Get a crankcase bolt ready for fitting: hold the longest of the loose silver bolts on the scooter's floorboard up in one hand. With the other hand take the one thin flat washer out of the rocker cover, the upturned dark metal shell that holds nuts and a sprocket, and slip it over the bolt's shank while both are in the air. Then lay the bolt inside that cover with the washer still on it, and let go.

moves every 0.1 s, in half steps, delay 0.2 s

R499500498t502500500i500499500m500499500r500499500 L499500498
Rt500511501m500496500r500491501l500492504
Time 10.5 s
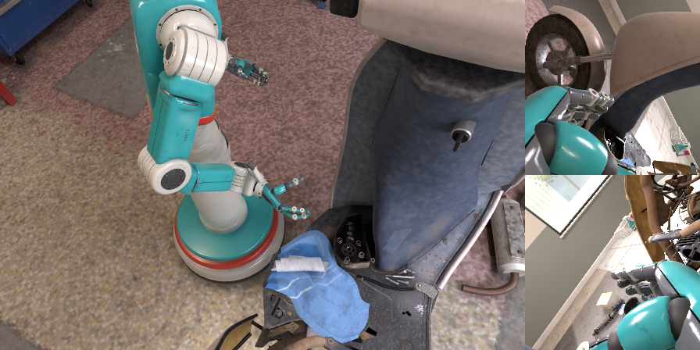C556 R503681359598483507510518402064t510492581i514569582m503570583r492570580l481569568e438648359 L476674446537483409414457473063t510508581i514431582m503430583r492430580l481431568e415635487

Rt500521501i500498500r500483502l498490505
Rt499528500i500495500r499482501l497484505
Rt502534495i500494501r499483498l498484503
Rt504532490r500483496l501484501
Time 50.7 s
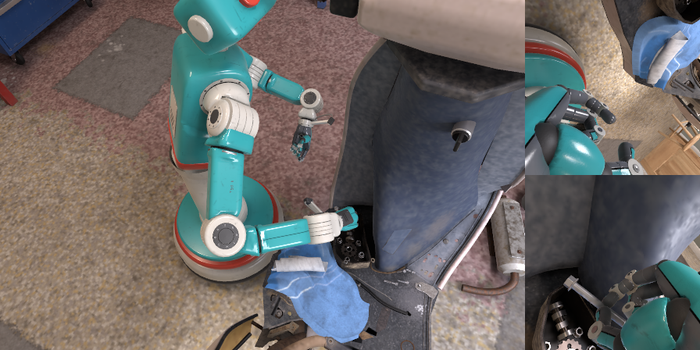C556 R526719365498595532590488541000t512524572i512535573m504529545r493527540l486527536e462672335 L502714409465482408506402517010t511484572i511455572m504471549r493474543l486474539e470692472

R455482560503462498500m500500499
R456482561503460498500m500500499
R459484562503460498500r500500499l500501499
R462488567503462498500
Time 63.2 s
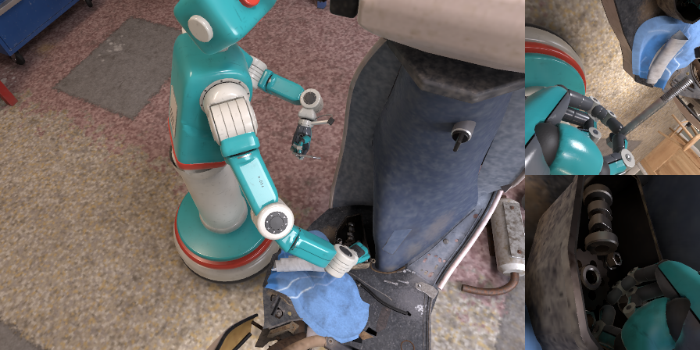C556 R536756352503600501575497566000t511526569i512538571m504529543r494527538l486527534e485688351 L502714409465482408506402517000t510476572i512466573m504471543r494472538l486473535e470692472

Rt500502500i500497499
Rt500500501i500499500l500500501
R498498501497500499500m500500501 Lt502495498l500499500
R501498502491504494500m500500502r500500501l500499501
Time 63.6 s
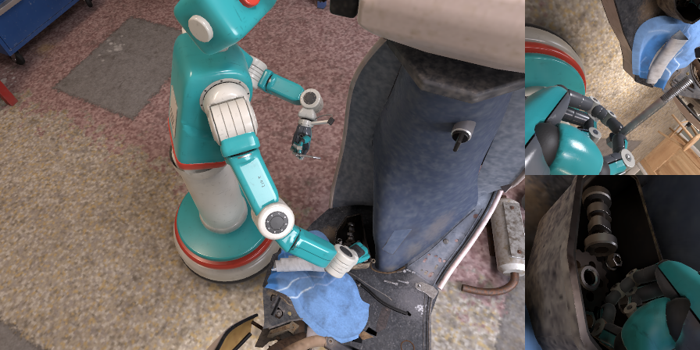C556 R536756353502600502575498566000t512527569i513536571m504529542r494528538l486527534e485688351 L502714409465482408506402517000t510476572i512466573m504471543r494472538l486473535e470692472

R503496505488508489500i500499500l500499501
R502490506490506492500t500500501
R499486503t500501501i500498500
R496484498504502502500t500502500i500498499
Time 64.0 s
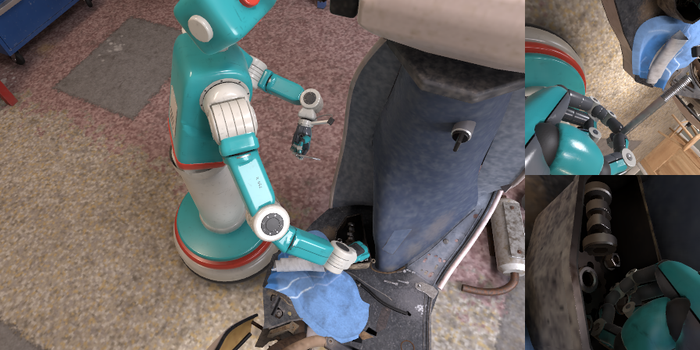C556 R536756353506600496577498563000t512527570i513535572m504529544r494528539l486526535e483688350 L502714409465482408506402517000t511476572i512466573m504471543r494472538l486472535e470692472

R494486494508502505500t500503499i500497499
R493492497508502505500t500504498i500496498m500500499r499500499l500501499
R494496499
Rt500501500i500498500
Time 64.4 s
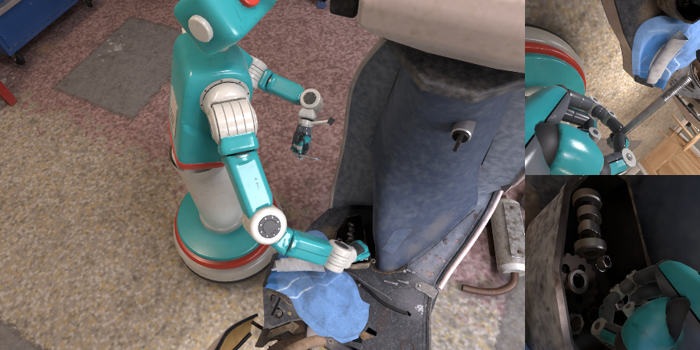C556 R536753352505600498578498562000t512527571i512535572m504529544r494528539l486526536e481686347 L502714409465482408506402517000t511476572i512466573m504471543r494472538l486472535e470692472

Rm500500501r500500501l501500501
Ri500498499
Rt500502500l500499501
hold
Rt500501499i500499499m500500501l500500501
Rt500497500i499503500r500500501
Rt500492501i499508500m500500501l500500501
Rt500491502i499508501m500500501r500498503l500500501
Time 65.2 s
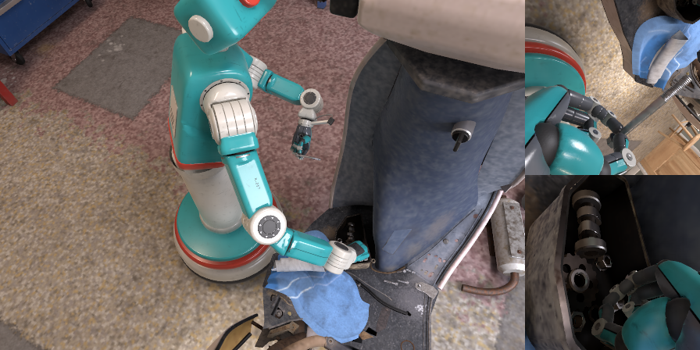C556 R536753352504600499578498562000t511527571i512535572m504529545r493528540l486527536e481686347 L502714409465482408506402517000t511476572i512466573m504471543r494472538l486472535e470692472

Rt500494500m500500501l500500501
Rt500496500m500500503r500499502
Ri500501500l500500501
hold
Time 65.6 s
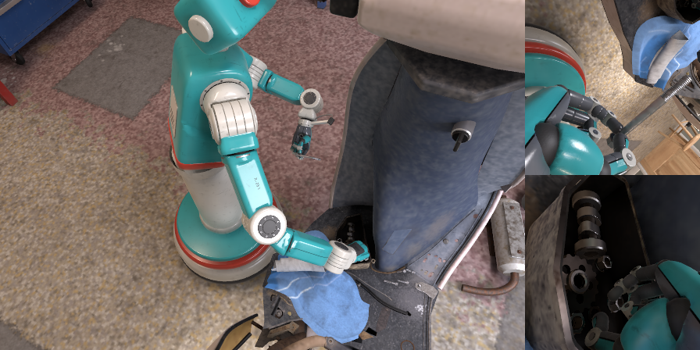C556 R536753352504600499578498562007t511519572i511543573m504529546r493526543l485527538e481686347 L502714409465482408506402517000t511476572i512466573m504471543r494472538l486472535e470692472

Rm500500501
Rl501499501
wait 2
R498502497494502494500t500500499
R497506495491504489500
R498508497494504490500
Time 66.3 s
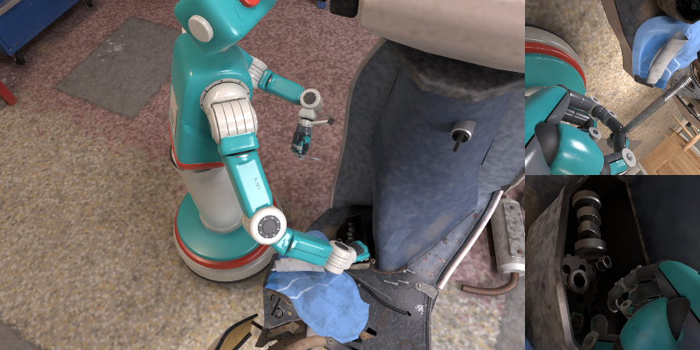C556 R536753352504600499578498562009t511518572i511544573m504529549r493526543l486526539e481686347 L502714409465482408506402517000t511476572i512466573m504471543r494472538l486472535e470692472

R497506499t499500500
R498504501500500500500
R498504501504498502500
R501502502509500506500
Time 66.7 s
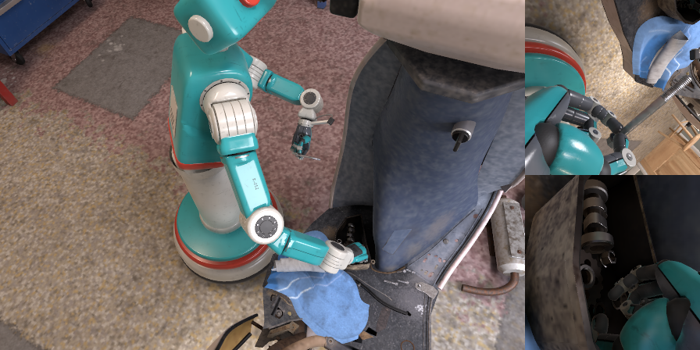C556 R536755351509599494580496560008t512518571i511544573m504529549r493526543l486526539e479688348 L502714409465482408506402517000t511476572i512466573m504471543r494472538l486472535e470692472

R501500502510500508500
R501500502
R501502502504500502500t499499501
hold
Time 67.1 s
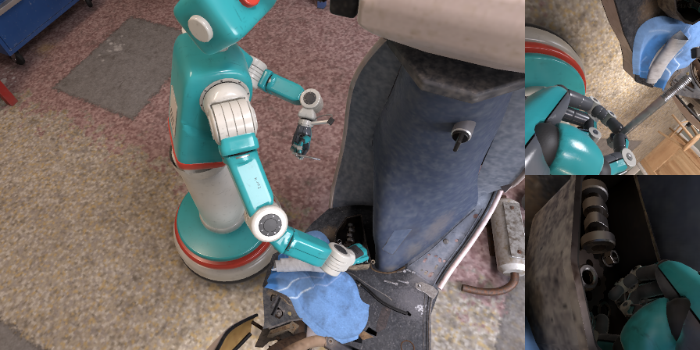C556 R536756351505600499580496560008t511518572i511543573m504529549r493526543l486526539e482688350 L502714409465482408506402517000t511476572i512466573m504471543r494472538l486472535e470692472

R498502501500500500500i499502501 Lt502494497
hold
hold
Rt500504501i500497501
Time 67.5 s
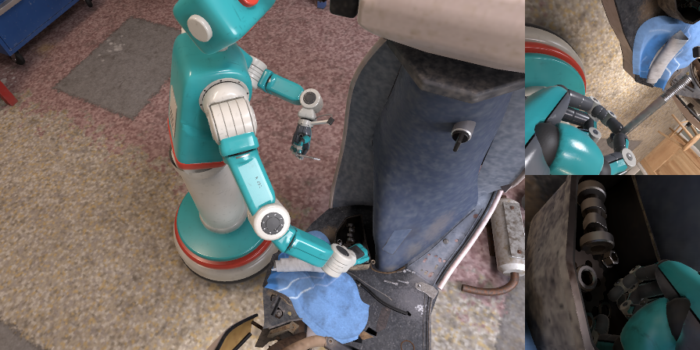C556 R536756352505600500580496560008t511518571i512542572m504529549r493526543l486526539e483688351 L502714409465482408506402517000t511476572i512466573m504471543r494472538l486472535e470692472

Ri500496501
hold
Rt500499500i500500501
Rt501503499i501497499m500500499
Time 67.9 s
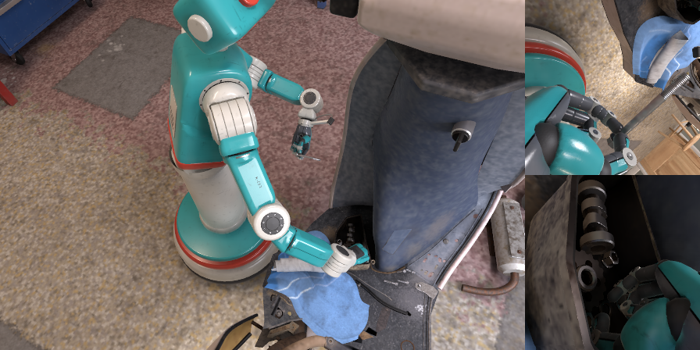C556 R536756352505600500580496560005t511520572i512540572m504529549r493526543l486526539e483688350 L502714409465482408506402517000t511476572i512466573m504471543r494472538l486472535e470692472

Rt501504498i501496498m500500498r500500498l500500498
Rt501505499i501495499
Rm500500498r500500498
Rm500500498r500500498l501500498
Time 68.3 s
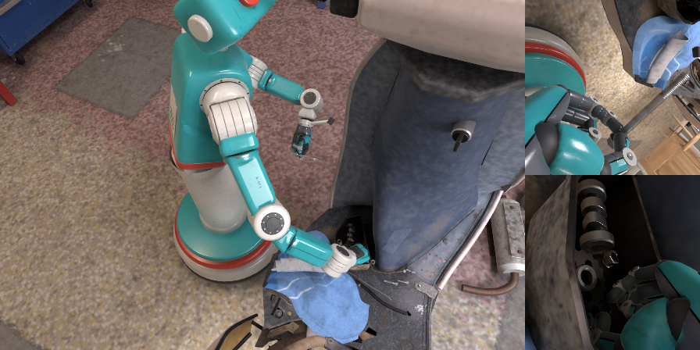C556 R536756351505600500580496560005t511520571i512540572m504529547r493526542l486526538e483688351 L502714409465482408506402517000t511476572i512466573m504471543r494472538l486472535e470692472

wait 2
R497498502m500500498r500501499l500501499
R497494502
R498488501
R498484501
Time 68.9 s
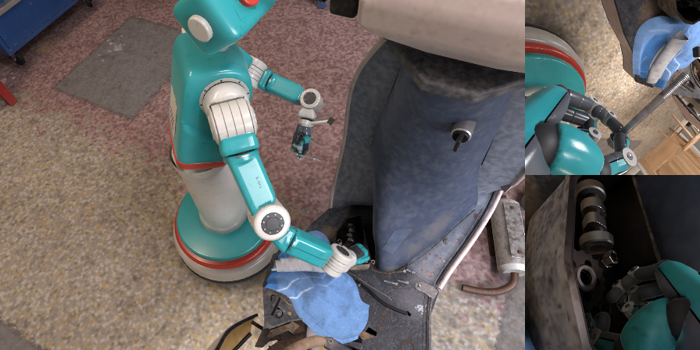C556 R536756352504600500580496560005t511520572i512540572m504529545r493526540l486526535e483688350 L502714409465482408506402517000t511476572i512466573m504471543r494472538l486472535e470692472

R497484502t501506498i501494497m500500499r500501499
R497484502
R498486501i500494497
R498490501
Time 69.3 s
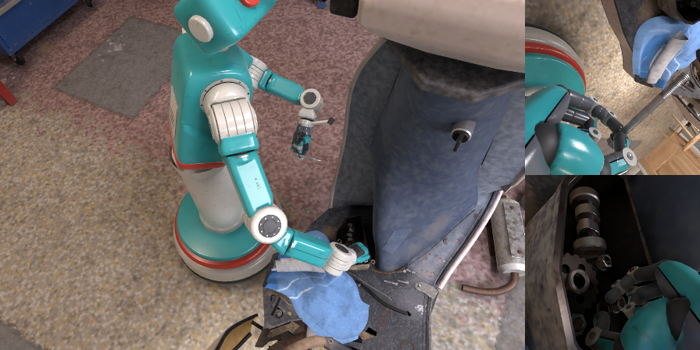C556 R536754352504600500580496560004t511521572i513540573m504529543r494527539l486527535e481687348 L502714409465482408506402517000t511476572i512466573m504471543r494472538l486472535e470692472

hold
hold
hold
R498490501 L503496498500500493500
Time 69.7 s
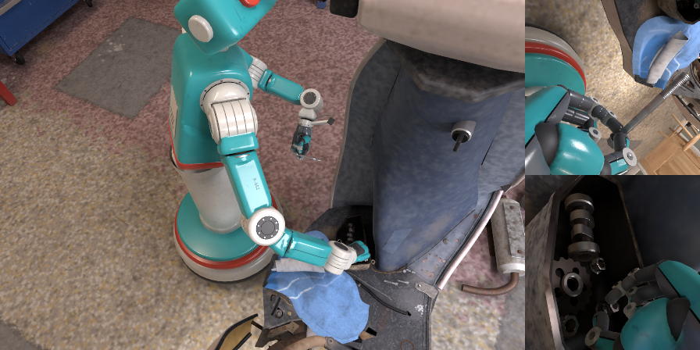C556 R536752352505600500580496560004t511520572i512539573m504529543r494528538l486527535e480686347 L502714409465482408506402517000t511476572i512466573m504471543r494472538l486472535e470692472

R498482501 L508492495502500485500
R498474501 L512486490502500477500
R498468501 L516484488504500473500
R498464501 L519484485505498471500
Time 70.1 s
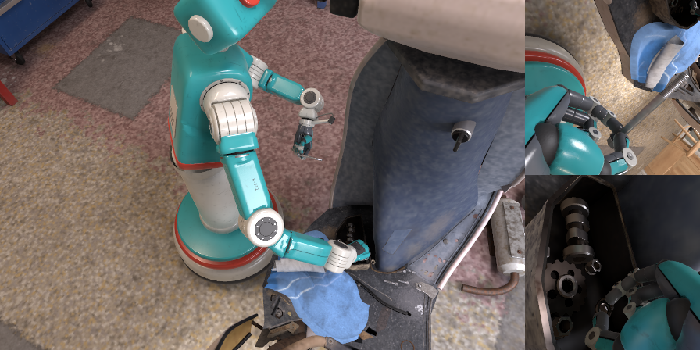C556 R536750352505600500580496560004t511520572i512539573m504529543r494528538l486527535e479685345 L504713408464486408499401516000t511476572i512466573m504471543r494472538l486472535e470692472

R498464501 L519484485504498469500
R496460505505502504500 L520484487504498469500
R495454508508506509500 L519484488504500469500
R495440510513508513500 L517484486504500469500
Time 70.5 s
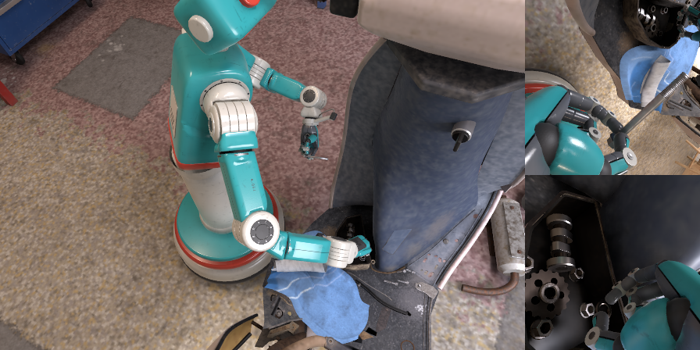C556 R536743352504600500580496560004t511520572i512539573m504529543r494528538l486527535e477680340 L508711405463497407478403512000t511476572i512466573m504471543r494472538l486472535e472691471

R493428514515510516500e506442465 L517484486505498471500
R491422520517512520500e510436467 L517484486505498471500
R493422523517512520500e513440475 L517484486504498469500
R496424527519512519500 L517484486504500469500
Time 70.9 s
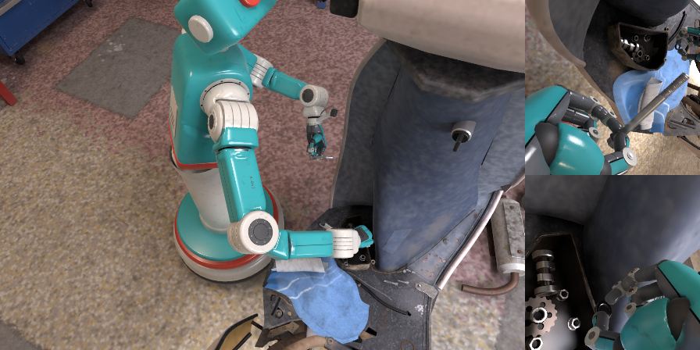C556 R535730355494599510584499555004t512520572i512539573m504529543r494528538l486527535e477671334 L512708402464508407457410509000t511476572i512466573m504471543r494472538l486472535e474691470

R497426533519512519500 L519484488505500471500
R497428535519512519500 L517482486505498471500
R497428535518512521500 L517484486504498469500
R498426534518512521500 L517484486504500469500
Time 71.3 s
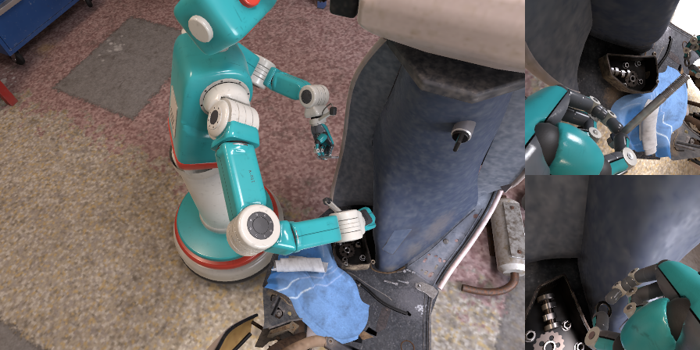C556 R534714361482595524588505548004t512520572i512539573m504529543r494528538l486527535e478660329 L517705400467519407438421506000t511476572i512466573m504471543r494472538l486472535e476690469

R499428536519512519500 L517484486504500469500
R499428536519512519500 L516484488503498472500
R498428537519512519500 L514486489504498476500
R497432540519512519500 L511490491503500482500
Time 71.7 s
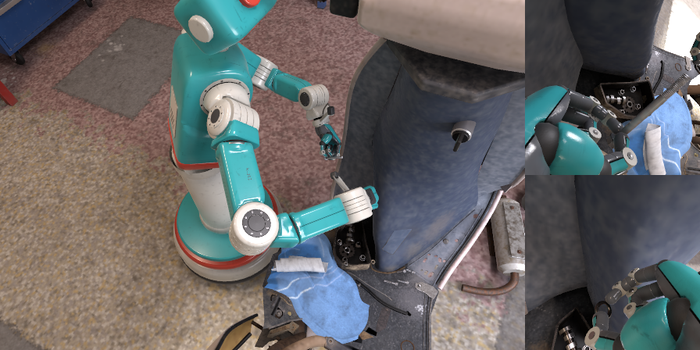C556 R534699369471587539591512541004t512520572i512539573m504529543r494528538l486527535e479657329 L521702396473528408422437503000t511476572i512466573m504471543r494472538l486472535e478690467

R495438544518512521500t499507497 L507494496501500487500
R489460550516510518500 L502496499500500493500
R484484553514510515500
R484500546511508510500
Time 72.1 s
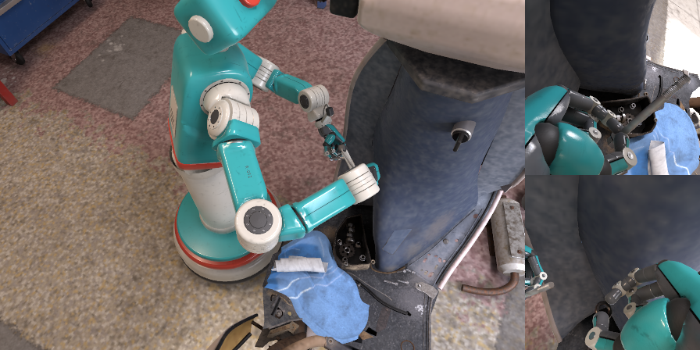C556 R534686378463576553591521535004t511520572i512539573m504529543r494528538l486527535e482655329 L523701395477533408415447502000t511476572i512466573m504471543r494472538l486472535e479689465

R487504535507504507500 L498498501
R490502518
R494500506
hold
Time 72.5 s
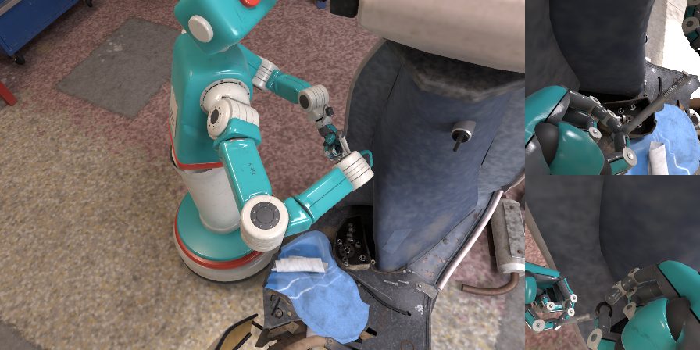C556 R531686387460570559591525532004t510521572i512539573m504529543r494528538l486527535e484653329 L523700395477533408415447502000t511476572i512466573m504471543r494472538l486472535e479689465

hold
R496504500511504502500t502506497
R494508502519510504500
R492508503519510504500
R492504503514506503500e494502499
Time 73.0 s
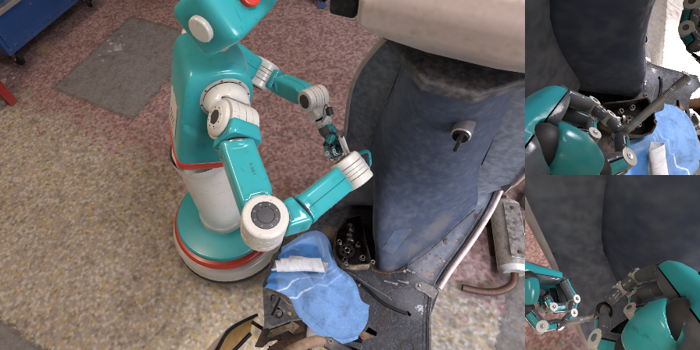C556 R531686387460568562591525532004t510520572i512539573m504529543r494528538l486527535e484653329 L523700395477533408415447502000t511476572i512466573m504471543r494472538l486472535e479689465

R496502500508502502500e499496498
hold
hold
hold
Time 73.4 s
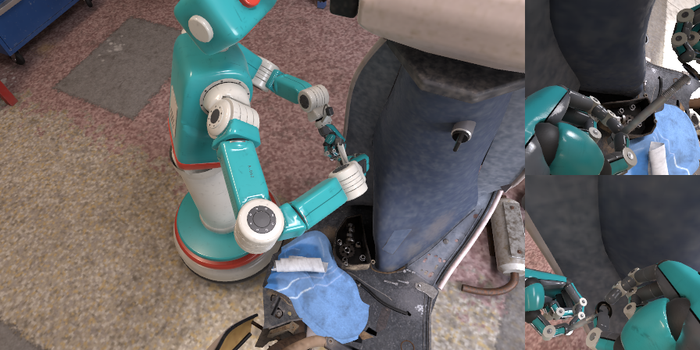C556 R530688387462560571592524530004t511520572i512539573m504529543r494528538l486527535e482655329 L523700395477533408415447502000t511476572i512466573m504471543r494472538l486472535e479689465

hold
R496498500
R494496502
hold
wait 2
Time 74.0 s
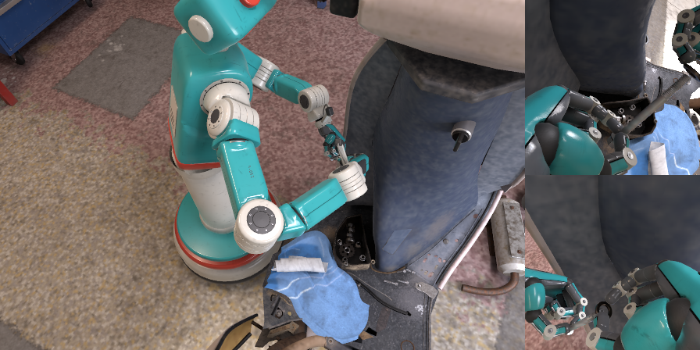C556 R530688387462559571592523530004t511520572i512539573m504529543r494528538l486527535e481655329 L523700395477533408415447502000t511476572i512466573m504471543r494472538l486472535e479689465

R497500502
R495502503
R495504503
R495504503
R495502503503502501500
R493502504
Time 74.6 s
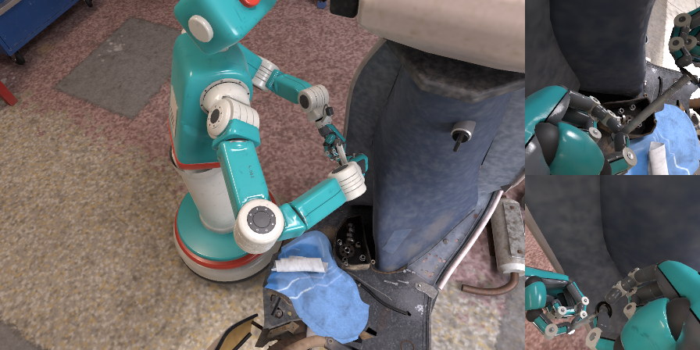C556 R529688388462559571592524530004t511520572i512539573m504529543r494528538l486527535e481655329 L523700395477533408415447502000t511476572i512466573m504471543r494472538l486472535e479689465

R492506505508502502500
R490510506515502505500
R493510507513504506500
R493508507509504504500
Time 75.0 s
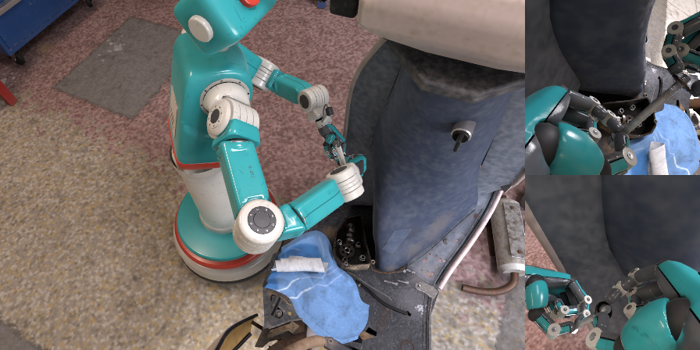C556 R529690389462557573592523530004t511520572i512539573m504529543r494528538l486527535e481656329 L523700395477533408415447502000t511476572i512466573m504471543r494472538l486472535e479689465

R492506505
R492504505
hold
hold
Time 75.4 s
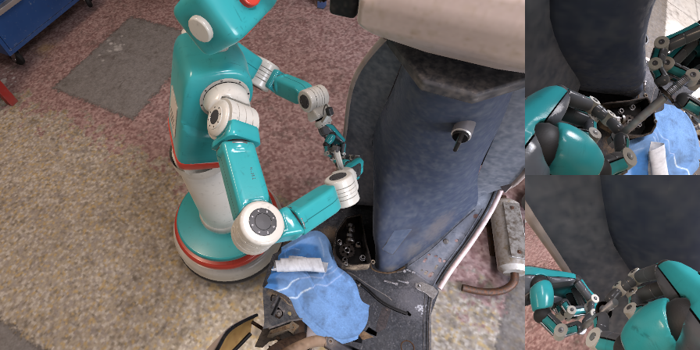C556 R528692390462550578592524530004t511520572i512539573m504529543r494528538l486527535e481657329 L523700395477533408415447502000t511476572i512466573m504471543r494472538l486472535e479689465

hold
Rt501503499i501497499
Rt501500500i500499500
Rt500498500i500502500
Rt499495500i499505499
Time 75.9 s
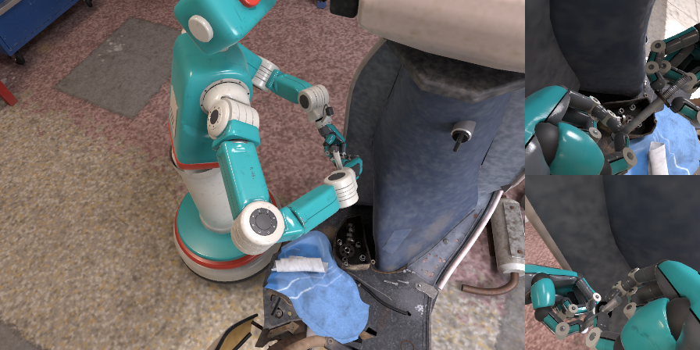C556 R527692391462550578592524530004t511520572i512539573m504529543r494528538l486527535e481657329 L523700395477533408415447502000t511476572i512466573m504471543r494472538l486472535e479689465

Ri499507500m500500502r500500501l500500501
Rm500500504
Rt500499500
Rm500500504r500500501l500500501
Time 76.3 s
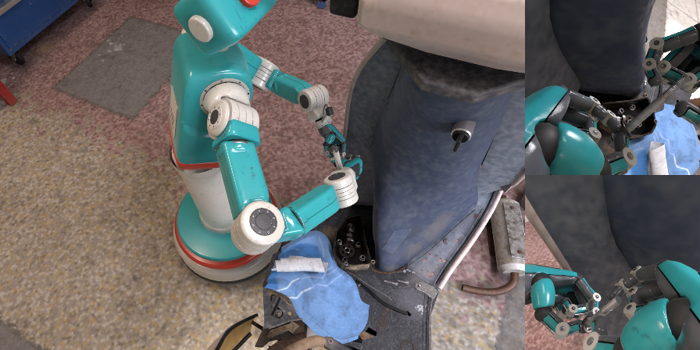C556 R527692391462550578592524530010t511516572i511544573m504529543r494527539l486527535e481657329 L523700395477533408415447502000t511476572i512466573m504471543r494472538l486472535e479689465

Rr500500501
Rr500500501l500500501
Rr500500501l500500501
Rr500500501
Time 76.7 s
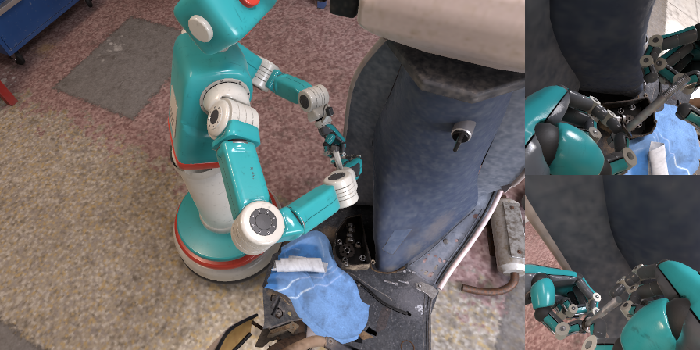C556 R527692391462550578592524530013t511515572i511546573m504529548r494527540l486527537e481657329 L523700395477533408415447502000t511476572i512466573m504471543r494472538l486472535e479689465

Rr500500501l500500501
R497496502503500501500r500500501l500500501 L500496500497498499500
R500494504505502504500r500499502l501499502 L501494502494496499500
R504490507510506508500e515492502 L504490502487492499500
R504488510515508512500 L506488501481488500500
R505486511519510514500 L508484502478486500500
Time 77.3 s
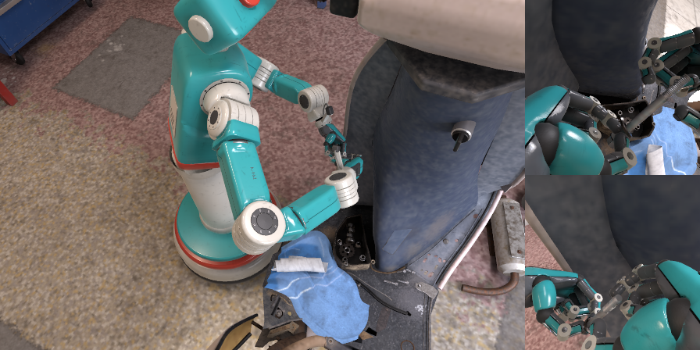C556 R528692391462547580592525529013t511515572i511546573m504529549r494527543l486526539e481657329 L524700395479530407415447502000t511476572i512466573m504471543r494472538l486472535e478690465

R506486510520512516500 L508484502476484499500
R506486510517512515500 L508484502476484499500
R504486510517512515500 L508484502476484499500
R504488510517512515500 L510484501477484498500
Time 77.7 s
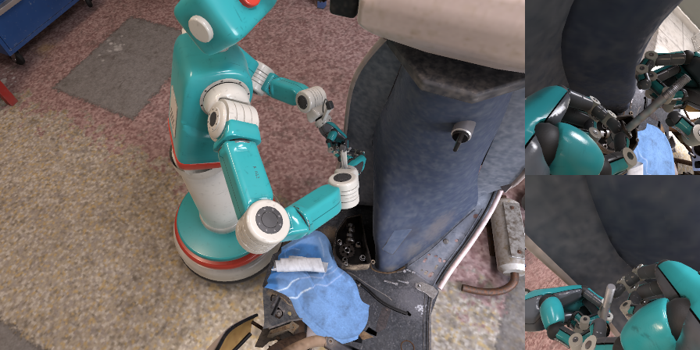C556 R530689394464532588591531526013t511515572i511546573m504529549r494526543l486526539e483657330 L526696395490514402415448501000t511476572i512466573m504471543r494472538l486472535e475692465

R504488510517514515500 L507484500477484498500
R504488507516514514500 L507484500477486501500
R503488505516516514500e493518504 L507482500477486501500
R503488505516516514500 L510484501476484499500
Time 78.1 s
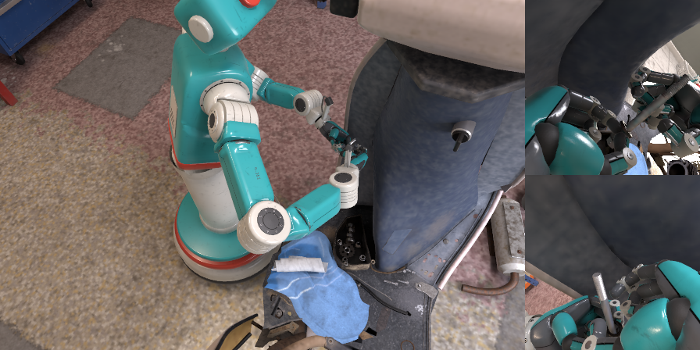C556 R532687396470517594590539522013t511515572i511546573m504529549r494526543l486526539e483659330 L529693395501498400414449500000t511476572i512466573m504471543r494472538l486472535e471694462

R502488506516516514500 L510484501476484499500
R503492505513514513500 L507486500480486499500
R502492503509512511500 L504488500485490498500
R499494503506508506500 L502492499490494499500
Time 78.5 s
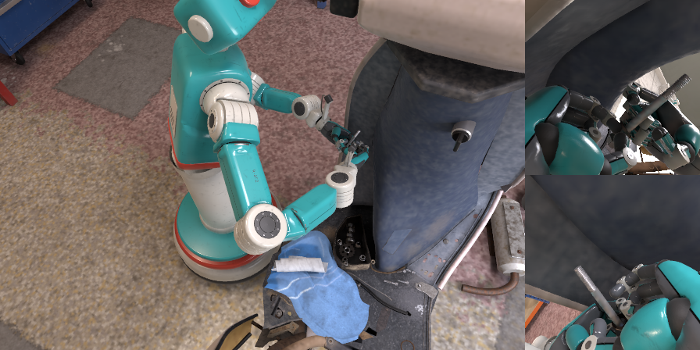C556 R533684397480503598588545516013t511515572i511546573m504529549r494526543l486526539e482662331 L532689395512481403414449500000t511476572i512466573m504471543r494472538l486472535e468696459

hold
R497498499
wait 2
R496498498t501505500i501494500
R498498497
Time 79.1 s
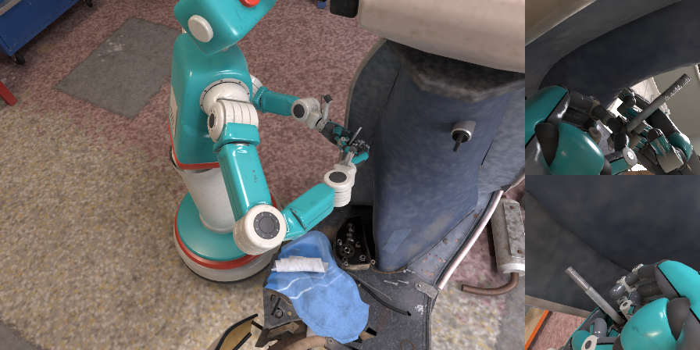C556 R534684398484499599587548514013t511515572i511546573m504529549r494526543l486526539e481662331 L532688395515475404414449499000t511476572i512466573m504471543r494472538l486472535e467697457

R498496497i501494500
Ri501494500
Rt500501500i501494500 Lt500495497
Rt500502500i501494500
